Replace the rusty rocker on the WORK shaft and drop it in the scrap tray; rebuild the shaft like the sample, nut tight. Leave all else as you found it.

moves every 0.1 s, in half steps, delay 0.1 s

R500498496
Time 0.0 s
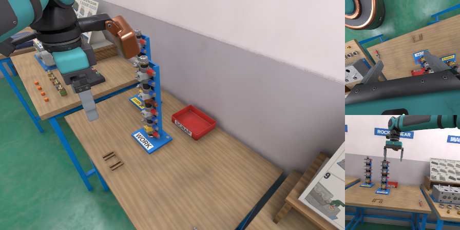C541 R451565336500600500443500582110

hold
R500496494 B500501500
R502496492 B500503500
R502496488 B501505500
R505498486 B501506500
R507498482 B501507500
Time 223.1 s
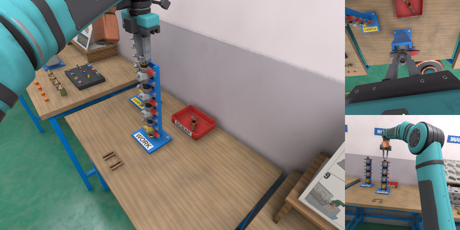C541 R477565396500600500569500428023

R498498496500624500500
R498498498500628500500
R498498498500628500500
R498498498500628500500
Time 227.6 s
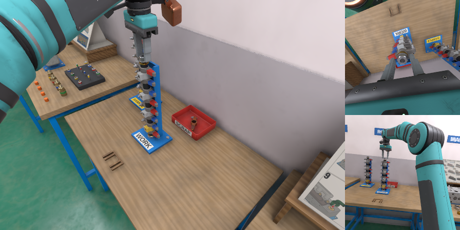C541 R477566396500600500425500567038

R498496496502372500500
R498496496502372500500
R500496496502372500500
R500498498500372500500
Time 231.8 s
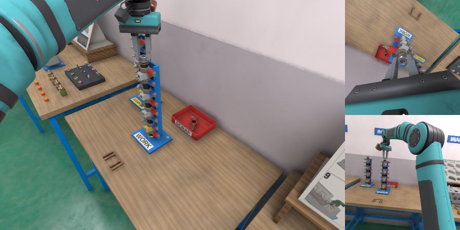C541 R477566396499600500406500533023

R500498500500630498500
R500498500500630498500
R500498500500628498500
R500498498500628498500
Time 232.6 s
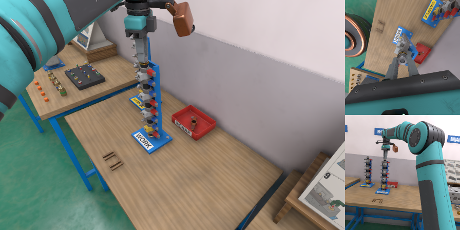C541 R476566396500600500529500596023

R500496498500612500500
R500496496500592500500
R500496496500556500500
hold
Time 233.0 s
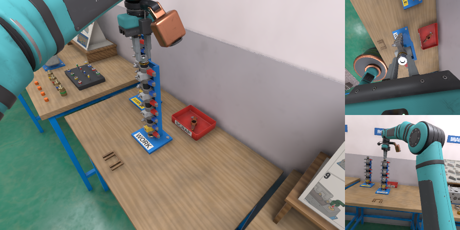C541 R477566396500600501585500552023

hold
hold
R500496496500500500515
hold
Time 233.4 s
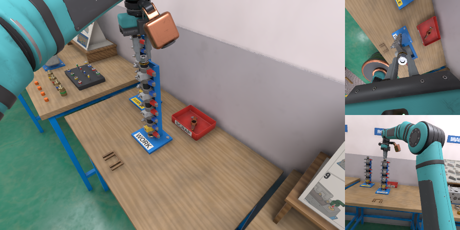C541 R477566396500600501590500543023

hold
R500498498
R500498498500496500500
R500498498500472500500
R498496496500442500500
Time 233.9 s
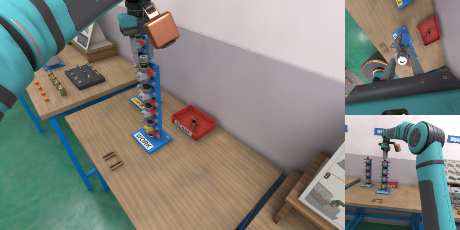C541 R477566396500600500590500544038

R498496496500408500500
R498496496500386498500
R500498498500374498500
R500498498500372500500
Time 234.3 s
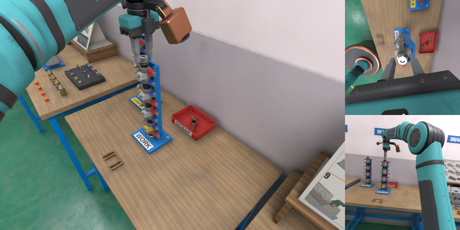C541 R477566396500600500559500581038

R500498498500372500500
R500496496502372500500
R498496496502372500500
R498496496502372500500
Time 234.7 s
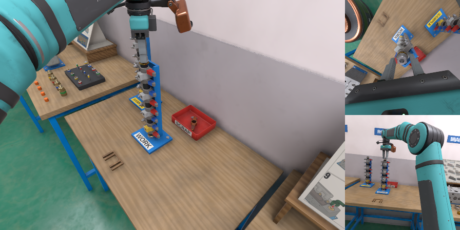C541 R477566396500600500481500598038

R498498498500372500500
R500496496500372500500
R500496496500372500500
R500496496502372502500
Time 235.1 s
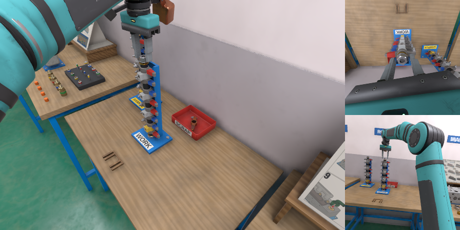C541 R477566396500600500416500554038

R500498496500372502500
R500498496500372502500
R500496498500372500500
R498496498500370500500
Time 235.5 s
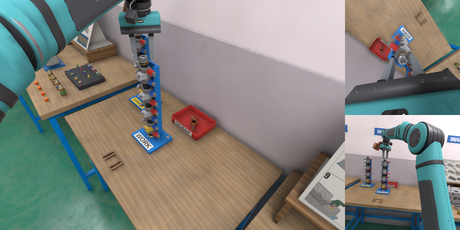C541 R477566396500600499403500475038

R498496498500372500500
R500498496500372502500
R500498496500372502500
R500496496500372500500
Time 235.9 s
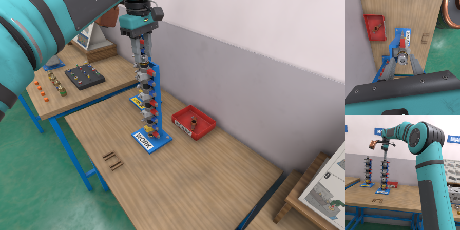C541 R477566396500600500461500408038

R498496498500372500500
R500496498500372500500
R500498498498374500500
R500498496500386500500
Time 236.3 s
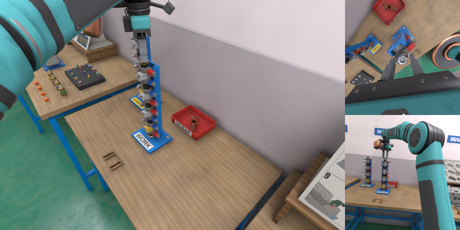C541 R477566396500600500541500409038

R498496496500406500500
R500496496500442500500
R500496498500474498500
hold
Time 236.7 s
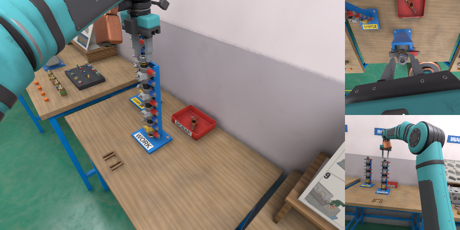C541 R477566396500600500582500442038

R498498498500500500500
hold
hold
R500496496500500500462
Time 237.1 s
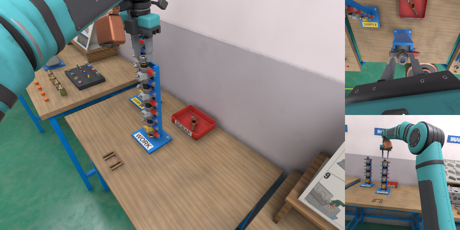C541 R477566396500600500582500443038

hold
hold
hold
R500496496500504500500
R500496496500526500500
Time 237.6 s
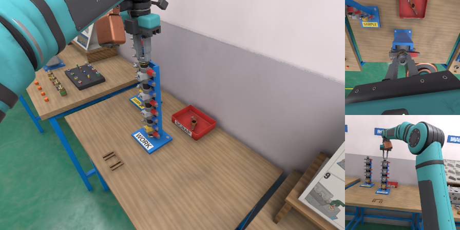C541 R477566396500600500582500443023

R498496496500554500500
R498496496500588500500
R498496496500612500500
R498496496500624500500
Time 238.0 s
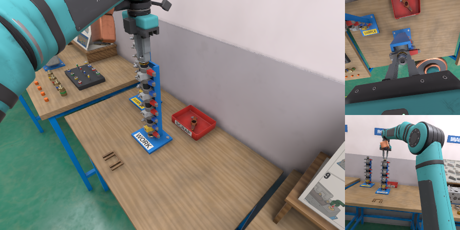C541 R477566396500600500562500422023

R498496496500628500500
R498496498500628500500
R498496498500628500500
R498496498500628500500
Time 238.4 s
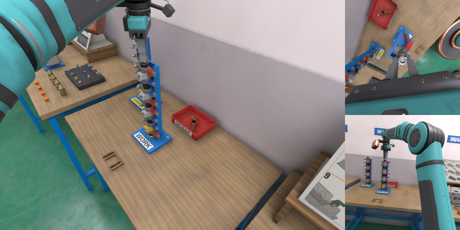C541 R477566396500600500487500401023

R498496498500628500500
R500496498500628500500
R500496498500628500500
R500496498500628500500
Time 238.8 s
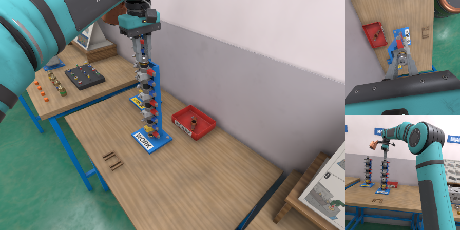C541 R477566396500600500413500450023

R500496498500628500500
R500496498502628500500
R500496498502630500500
R500496500500630500500
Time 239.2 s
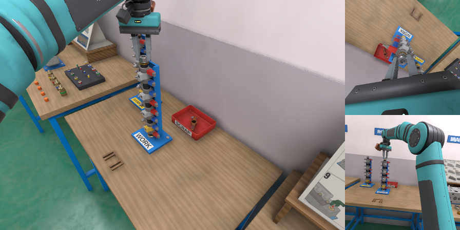C541 R477566396499600500402500519023

R500496498500628500500
R500496498500628498500
R500496498500628498500
R502496498500628498500
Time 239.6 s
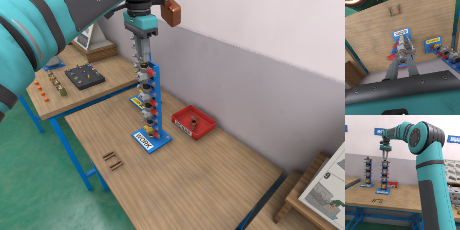C541 R476566396499600500456500590023

R502496498500628498500
R502496498500628498500
R502496498500628498500
R502496498500628498500
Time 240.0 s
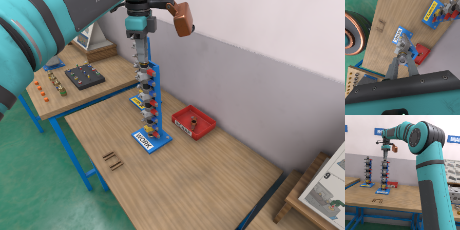C541 R476566396500600500525500597023

R502496496498616500500
R500496496500598500500
R500496496500562500500
R500496496498530500500
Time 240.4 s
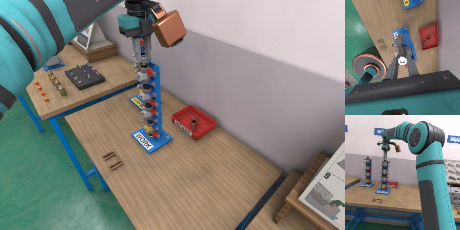C541 R477566396500600501584500554023

hold
hold
hold
R500496496500500500515
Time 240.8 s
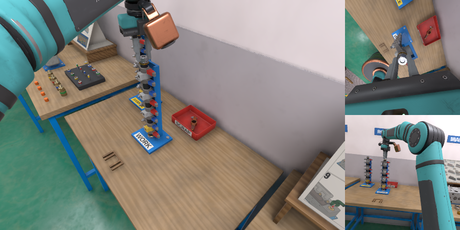C541 R477566396500600500591500542023

hold
hold
hold
R500498498500488500500
R500496498500462500500
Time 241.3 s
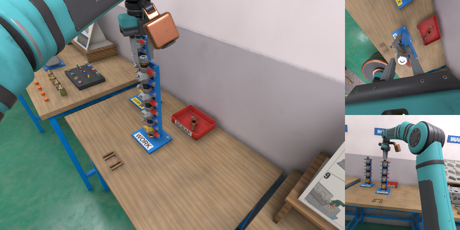C541 R477566396500600500591500542038

R500496496500430500500
R498496496500400500500
R498498496500382500500
R498498498502374500500
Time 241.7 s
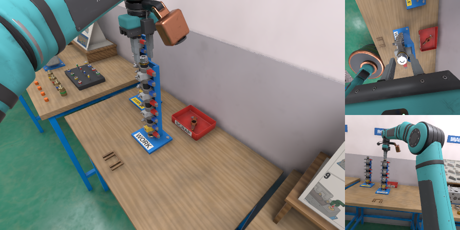C541 R477566396500600500569500572038

R500498498502372500500
R500496496502372500500
R500496496502372500500
R500496496502372500500
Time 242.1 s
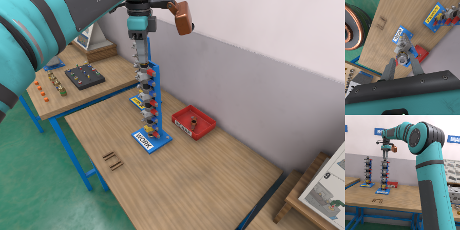C541 R477566396500600500485500599038

R500496496502372500500
R500496496500372500500
R498498498500372500500
R498498498500372500500
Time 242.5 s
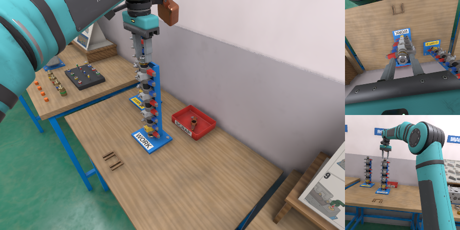C541 R477566396500600500424500565038

R498498498502372500500
R500496496502372500500
R500496496502372502500
R500496496500372502500
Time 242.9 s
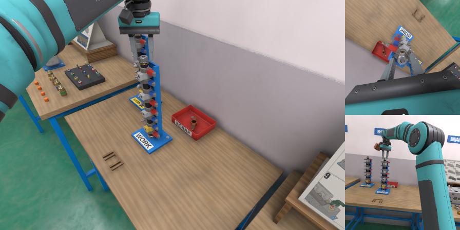C541 R477566396500600500402500479038

R500496496500372500500
R500498498500372500500
R500496498500372500500
R500498498500372500500
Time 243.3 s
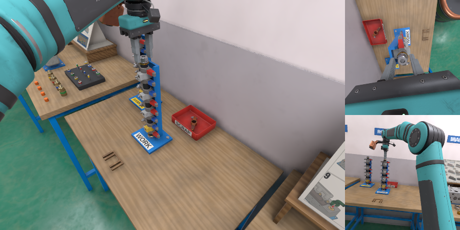C541 R477566396500600500440500420038

R500496496500372500500
R498496496498372500500
R498496496498372500500
R498498498498376500500
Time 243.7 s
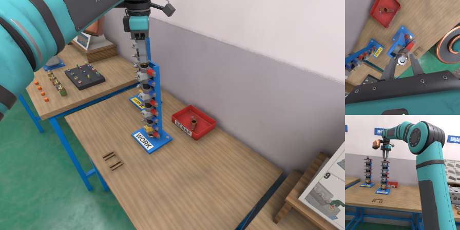C541 R477566396500600500517500401038

R500498498500392500500
R500496498500416500500
R500498498500452500500
R498496496500480500500
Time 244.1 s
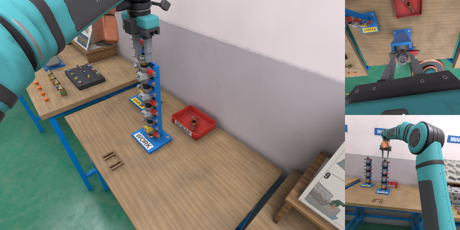C541 R477566396500600500577500436038

hold
R500496496
hold
hold
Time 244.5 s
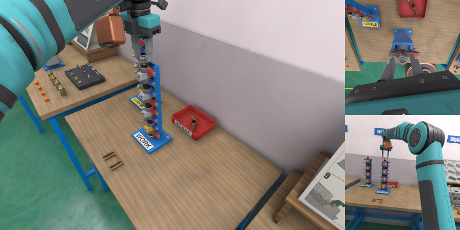C541 R477566396500600500582500443038

R498498496500500500462
R498496496
hold
hold
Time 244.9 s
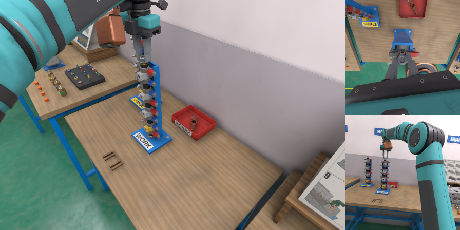C541 R477566396500600500582500443023

hold
R500496496500520500500
R500496496500546500500
R500496496500582500500
R500496496500606500500
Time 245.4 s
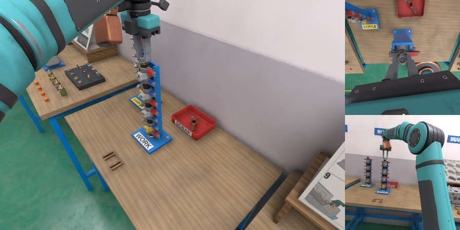C541 R477566396500600500575500434023

R500496496500622500500
R500496496500626500500
R500496498500628500500
R500496498500628500500
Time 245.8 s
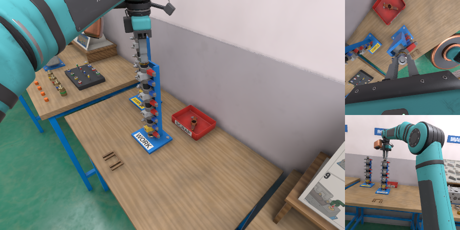C541 R477566396500600500513500401023

R500496498500630500500
R500496498500628500500
R500496498500628500500
R500496498500628500500
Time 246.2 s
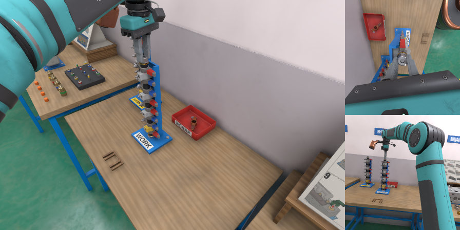C541 R477566396500600500429500429023

R500496498500628500500
R500496498500628500500
R500496498500628500500
R500496498500628500500
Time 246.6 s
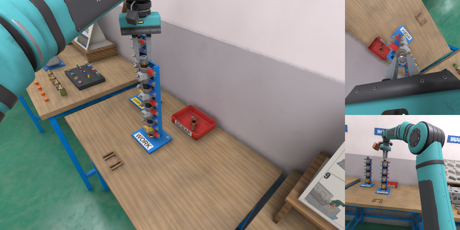C541 R477566396499600500400499503023

R500496498500628500500
R500496498500628500500
R500496498500628500500
R500496498500628500500
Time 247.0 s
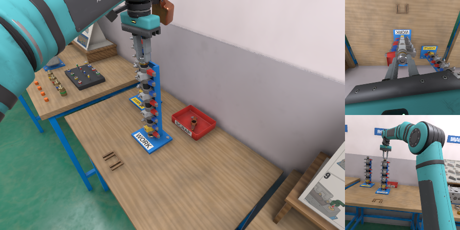C541 R477566396499600500434499575023

R500496498500628500500
R500496498500628500500
R500496498500630500500
R500496498500630500500
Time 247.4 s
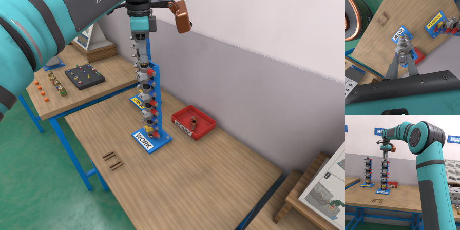C541 R477566396500600501508499600023

R498496498498616500500
R498496498498598500500
R500498498500566500500
R500498498500534500500
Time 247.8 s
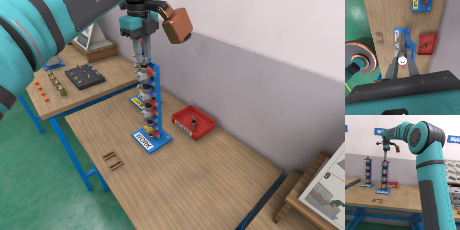C541 R477566396500600500570500571024

hold
hold
R500498498500500500521
hold
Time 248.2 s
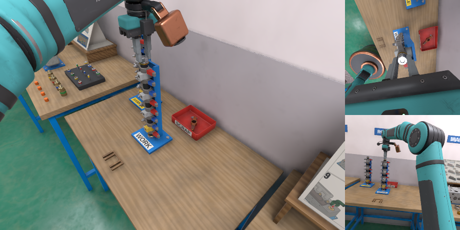C541 R477566396500600500576500565023

hold
R498496496
hold
R498478496
